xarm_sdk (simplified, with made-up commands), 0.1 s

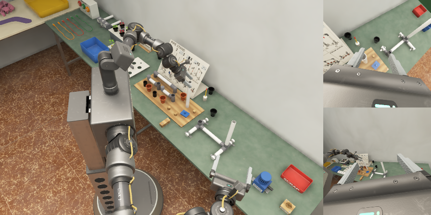R 479 -429 1411, 51 85 -11, 85 -52 -7, 110. L 524 365 1070, 64 -21 -74, -30 -95 1, 70. Base. Camera 149 -856 2294, 10 64 -76, 99 -15 0
right.set_servo_cartesian([478.5, -429.0, 1410.9, -147.6, -82.8, 26.5])
right.set_gripper_position(850)
left.set_servo_cartesian([524.3, 364.6, 1069.7, 179.5, -42.6, -17.0])
left.set_gripper_position(539)
base.move(0.0, 0.0, 0.0)

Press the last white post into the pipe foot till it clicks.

right.set_servo_cartesian([478.6, -429.0, 1410.9, -147.7, -82.8, 26.6])
left.set_servo_cartesian([505.8, 403.7, 1047.4, 179.8, -42.1, -15.8])
